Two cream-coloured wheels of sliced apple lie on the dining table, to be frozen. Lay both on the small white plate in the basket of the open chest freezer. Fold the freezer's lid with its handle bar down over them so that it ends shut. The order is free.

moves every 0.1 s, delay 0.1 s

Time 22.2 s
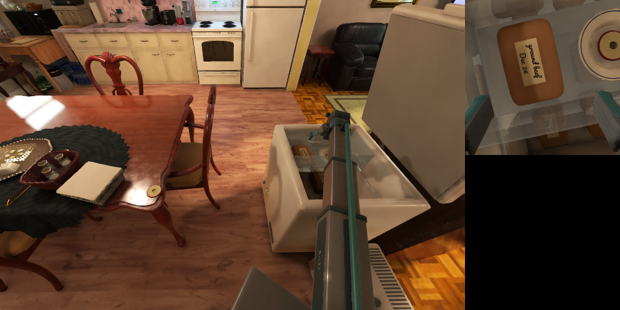C546 R624663442506591540599499486096e611612395

R432485476503492500500
R431488476503492500500
R431491476503491501500
R430493476502491501500
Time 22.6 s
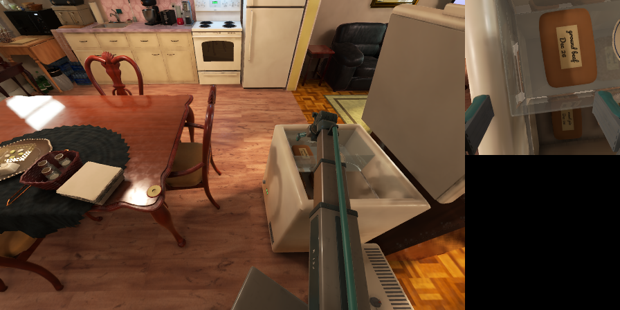C546 R601658434503590543600499495096e592609385

R430495476502491501500
R430498475503491500500
R431500475503491500500
R431501475503490500500
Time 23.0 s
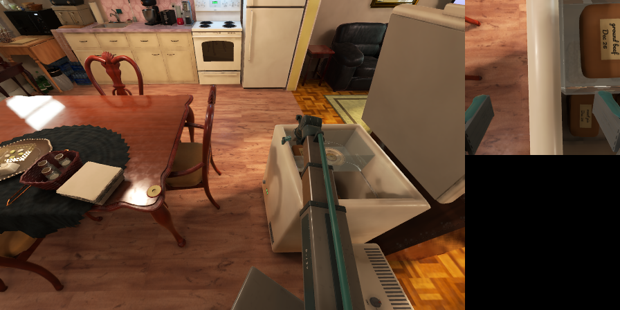C546 R580657426499589546600500504096e579609377

R431503475502490501500
R430503475502489501500
R430504475503489501500
R430503475503489501500
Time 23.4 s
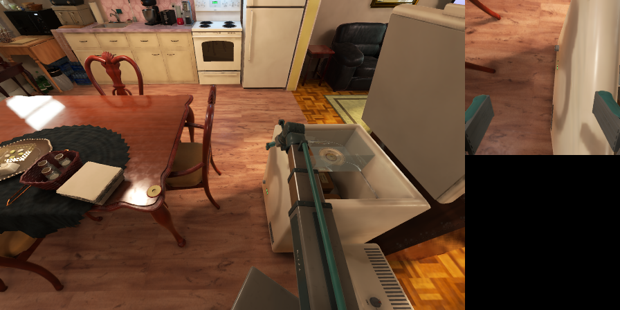C546 R554658417492587548599499517096e557611365

R430503475503489501500
R430503475502489501500
R430503475502488501500
R430502475502488502500
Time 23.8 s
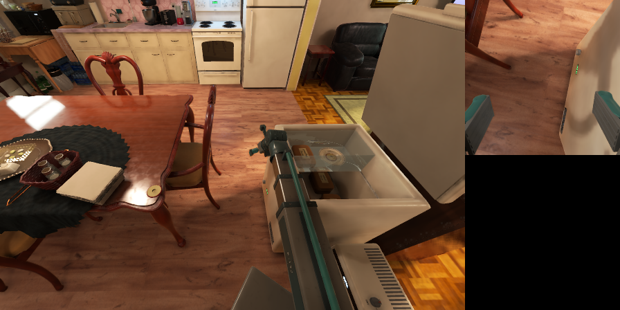C546 R531659409486586549596499529096e541612356

R430502475503488502500
R430501475503488502500
R430501475502487502500
R430501475502487502500
